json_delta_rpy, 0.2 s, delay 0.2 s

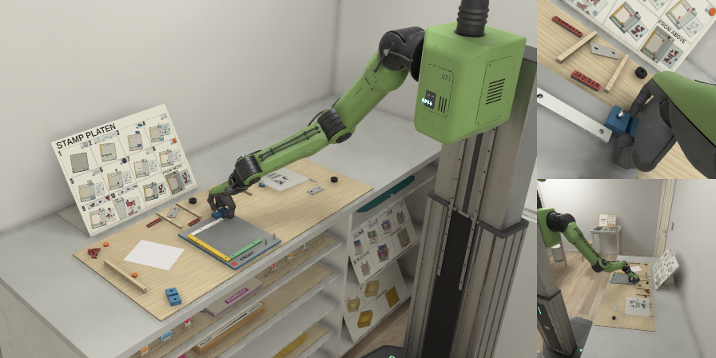R 390 -548 12, 2 1 -100, 21 -98 -1, 13, tips 17 27 106, 17 66 108, 7 45 63, -10 43 56. Base. Camera 1215 884 1067, -50 -72 -49, -82 57 2

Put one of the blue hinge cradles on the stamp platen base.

{"arm": {"grip": 0.12, "thumb": {"thumb_x": 0.1, "thumb_y": -3.8, "thumb_z": 1.9}, "index": {"index_x": -1.2, "index_y": 6.4, "index_z": 2.1}}}
